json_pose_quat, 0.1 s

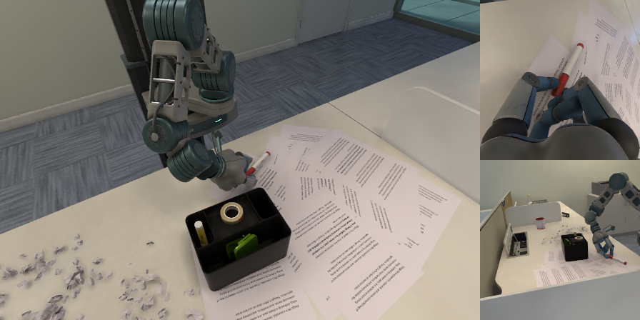R 437 59 18, -20 64 -75, 96 29 0, 12, tips 0 -16 157, -14 0 121, 0 15 159, 23 0 95. Camera 869 -182 594, -62 32 -72, 49 87 -4
{"arm": {"position": [0.437, 0.059, 0.018], "rotation": [0.287, -0.555, -0.752, -0.211], "gripper": 0.012, "thumb": [0.000, -0.016, 0.157], "index": [-0.014, 0.000, 0.121], "middle": [0.000, 0.015, 0.159], "ring": [0.023, 0.000, 0.095]}}

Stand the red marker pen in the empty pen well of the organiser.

{"arm": {"position": [0.438, 0.059, 0.035], "rotation": [0.272, -0.554, -0.758, -0.209], "gripper": 0.000, "thumb": [0.000, -0.008, 0.152], "index": [-0.020, 0.000, 0.111], "middle": [0.000, 0.001, 0.152], "ring": [0.023, 0.000, 0.099]}}
